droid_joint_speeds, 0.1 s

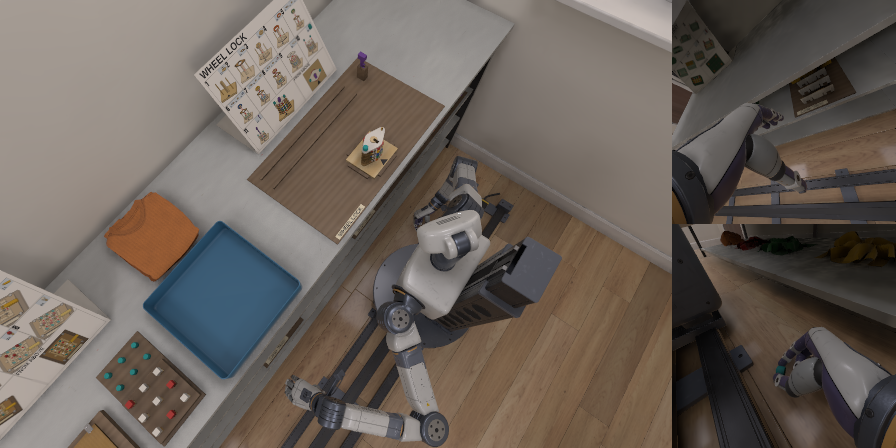R joints 28 54 -121 59 31 54 59, 180 -329 20, -38 56 -73, 83 56 0, 4, tips 15 33 124, 16 59 126, 6 44 68, -10 41 60, -21 40 54. L joints 106 147 -81 126 95 -75 -9, 179 568 518, 0 0 -100, -97 -23 0, 96, tips 15 12 123, 21 -106 124, 4 -106 125, -13 -107 122, -28 -104 102. Torso joints 166. Base. Camera 126 401 1880, 22 -25 -94, -81 -59 -3

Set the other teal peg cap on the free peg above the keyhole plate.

[0.11, 0.17, -0.02, 0.28, -0.06, -0.12, -0.01, 1.00, 0.000, 0.000, 0.000, 0.000, 0.000, 0.000, 0.000, 0.000, 0.000, 0.000, 0.000, 0.000, 0.000, 0.000, 0.000, 0.00, 0.00, 0.00, 0.00, 0.00, 0.00, 0.00, 0.00, 0.000, 0.000, 0.000, 0.000, 0.000, 0.000, 0.000, 0.000, 0.000, 0.000, 0.000, 0.000, 0.000, 0.000, 0.000, 0.000, 0.000, 0.000, 0.00]
